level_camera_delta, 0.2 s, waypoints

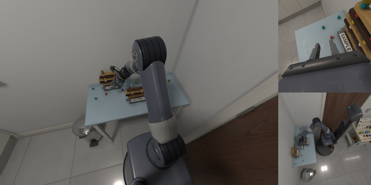R -212 583 503, -70 71 -10, -14 0 99, 34. Base. Head -14 53. Camera 719, 0 79 61, 100 0 0

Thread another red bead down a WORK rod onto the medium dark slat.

R460536513500505501500 B500500500
